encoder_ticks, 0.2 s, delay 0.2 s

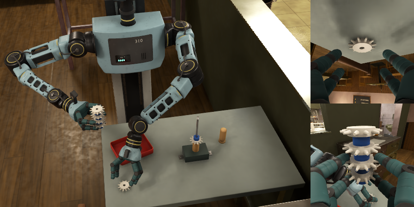R joints 6 81 -18 130 15 3 151, 505 -170 271, 71 70 -3, 70 -71 -1, 40, tips 19 -28 130, 19 28 130, -19 17 130, -19 -18 131. L joints 87 2 -112 67 -117 37 141, 612 -101 46, 53 -36 -77, 56 83 1, 67, tips 19 41 131, 19 -42 131, -19 -41 131, -19 41 131. Torso joints 625. Base. Camera 1501 -85 1200, -75 10 -66, 16 99 -3
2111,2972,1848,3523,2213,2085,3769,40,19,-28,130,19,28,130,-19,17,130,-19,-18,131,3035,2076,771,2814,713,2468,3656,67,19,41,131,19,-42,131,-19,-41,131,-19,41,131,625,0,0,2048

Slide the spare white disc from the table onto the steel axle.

2111,2972,1849,3524,2213,2085,3769,25,18,-13,126,20,1,121,-18,2,124,-18,-3,125,2989,2022,773,2700,746,2439,3591,66,19,41,131,19,-42,131,-19,-40,131,-19,40,131,625,0,0,2048
